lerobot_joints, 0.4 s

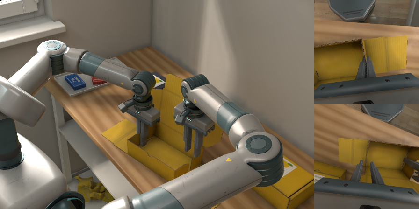R joints 107 29 -100 101 -80 84 -110, 612 -113 106, 7 0 -100, 0 100 0, 28. L joints 95 29 -97 101 -87 85 -107, 598 106 15, 0 0 -100, -1 100 0, 3. Torso joints 538. Base. Camera -234 -704 1034, 60 54 -59, 68 -73 3
{"right_j1.pos": 107.1, "right_j2.pos": 28.9, "right_j3.pos": -100.3, "right_j4.pos": 100.5, "right_j5.pos": -79.6, "right_j6.pos": 83.9, "right_j7.pos": -110.0, "right_grip.pos": 22, "left_j1.pos": 94.9, "left_j2.pos": 28.6, "left_j3.pos": -96.7, "left_j4.pos": 100.8, "left_j5.pos": -86.7, "left_j6.pos": 84.7, "left_j7.pos": -107.4, "left_grip.pos": 2, "t1.pos": 537.6, "forward.pos": 0.0, "left.pos": 0.0, "turn_left.pos": 0.0}

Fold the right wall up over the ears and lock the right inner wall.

{"right_j1.pos": 106.1, "right_j2.pos": 34.7, "right_j3.pos": -100.0, "right_j4.pos": 101.7, "right_j5.pos": -79.2, "right_j6.pos": 83.4, "right_j7.pos": -112.8, "right_grip.pos": 14, "left_j1.pos": 93.9, "left_j2.pos": 28.6, "left_j3.pos": -97.4, "left_j4.pos": 100.7, "left_j5.pos": -87.6, "left_j6.pos": 83.8, "left_j7.pos": -107.4, "left_grip.pos": 0, "t1.pos": 536.3, "forward.pos": 0.0, "left.pos": -0.1, "turn_left.pos": 0.0}
